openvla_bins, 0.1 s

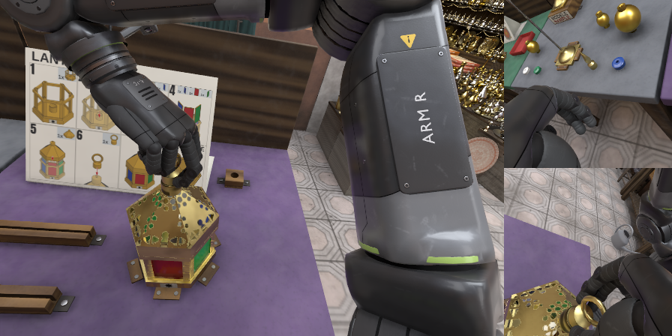R -119 5 346, -15 77 63, 93 33 -18, 23, tips 15 27 125, 24 65 125, 6 65 125, -10 43 56, -22 42 51. L -567 177 53, -15 77 62, 71 53 -48, 48, tips 15 -15 125, 24 -78 126, 6 -78 125, -10 -41 66, -22 -39 59. Base. Head -46 30. Camera 460, 15 -77 -62

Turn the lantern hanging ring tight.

128 128 128 131 116 117 71 128 127 128 128 128 128 128 128 128 128 128 128 128 128 128 128 128 128 128 128 128 127 128 128 128 128 128 128 128 128 128 128 128 128 128 128 128 128 128 128 128 128
